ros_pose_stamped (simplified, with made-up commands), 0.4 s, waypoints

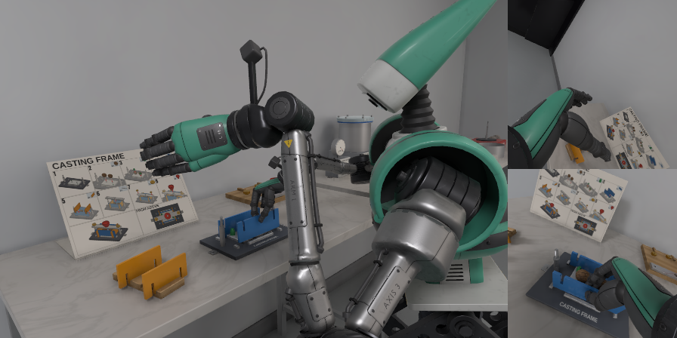R 457 -180 79, 20 27 -94, 87 -49 5, 1, tips 15 37 124, 23 53 125, 6 53 126, -10 43 56, -22 42 51. L 465 253 373, 68 -70 -23, -69 -71 14, 96, tips 15 12 123, 21 -106 124, 4 -106 125, -13 -107 122, -28 -104 102. Base. Camera 156 823 455, 29 -93 -21, -96 -29 -4
right_pose: {position: {x: 0.4573, y: -0.1799, z: 0.0793}, orientation: {x: -0.849, y: -0.500, z: -0.156, w: 0.064}}
right_gripper: {position: 0.0011}
right_thumb: {thumb_x: 0.0146, thumb_y: 0.0370, thumb_z: 0.1238}
right_index: {index_x: 0.0232, index_y: 0.0534, index_z: 0.1255}
right_middle: {middle_x: 0.0065, middle_y: 0.0529, middle_z: 0.1255}
right_ring: {ring_x: -0.0098, ring_y: 0.0427, ring_z: 0.0559}
right_little: {little_x: -0.0222, little_y: 0.0420, little_z: 0.0506}
left_pose: {position: {x: 0.4654, y: 0.2527, z: 0.3727}, orientation: {x: 0.742, y: -0.253, z: 0.554, w: 0.281}}
left_gripper: {position: 0.0960}
left_thumb: {thumb_x: 0.0150, thumb_y: 0.0120, thumb_z: 0.1231}
left_index: {index_x: 0.0211, index_y: -0.1056, index_z: 0.1242}
left_middle: {middle_x: 0.0040, middle_y: -0.1062, middle_z: 0.1253}
left_ring: {ring_x: -0.0126, ring_y: -0.1069, ring_z: 0.1215}
left_little: {little_x: -0.0282, little_y: -0.1044, little_z: 0.1022}
base: {forward: 0.0000, left: 0.0000, turn_left: 0.000}

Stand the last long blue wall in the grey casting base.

right_pose: {position: {x: 0.4580, y: -0.1790, z: 0.0706}, orientation: {x: -0.848, y: -0.504, z: -0.158, w: 0.055}}
right_gripper: {position: 0.0000}
right_thumb: {thumb_x: 0.0149, thumb_y: 0.0511, thumb_z: 0.1188}
right_index: {index_x: 0.0223, index_y: 0.0473, index_z: 0.1226}
right_middle: {middle_x: 0.0052, middle_y: 0.0455, middle_z: 0.1211}
right_ring: {ring_x: -0.0099, ring_y: 0.0428, ring_z: 0.0558}
right_little: {little_x: -0.0217, little_y: 0.0416, little_z: 0.0509}
left_pose: {position: {x: 0.4654, y: 0.2526, z: 0.3728}, orientation: {x: 0.742, y: -0.253, z: 0.554, w: 0.281}}
base: {forward: 0.0000, left: 0.0001, turn_left: 0.000}
